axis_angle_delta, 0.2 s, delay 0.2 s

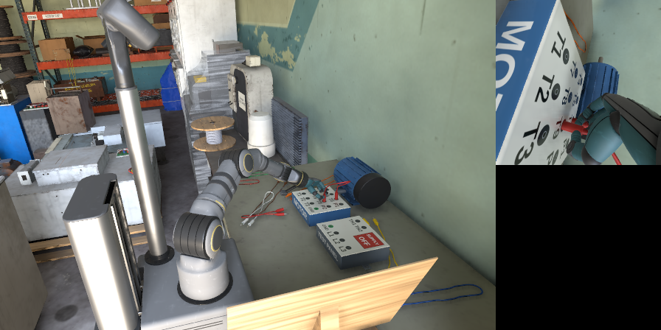R 578 363 72, 51 -54 -67, 76 64 6, 1, tips 12 29 90, 15 47 93, 6 38 52. Base. Camera 42 -734 764, 19 89 -41, 97 -23 -6

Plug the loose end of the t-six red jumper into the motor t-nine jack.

position: -0.1 0.1 0.1; rotation: -0.29 0.88 0.38 0.2; gripper: 0.4; thumb: 0.0 -0.3 0.0; index: 0.0 0.2 0.0; middle: 0.0 0.0 0.1
base: 0.0 0.0 0.0
